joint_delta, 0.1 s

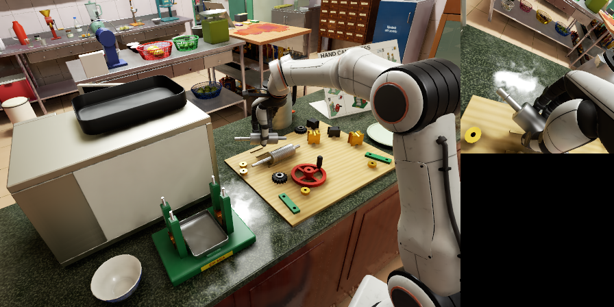R joints 28 18 88 -15 50 -4, 653 -295 88, -6 11 -99, 81 -58 -11, 36, tips 25 44 179, 32 103 181, 5 98 185, -20 95 176, -52 167 130. Torso joints 303. Base. Camera 124 412 626, 58 -59 -56, -75 -66 -9

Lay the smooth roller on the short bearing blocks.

R485480486431570638485t496527492i500492499m501489497r502490497l498507492 B500500500
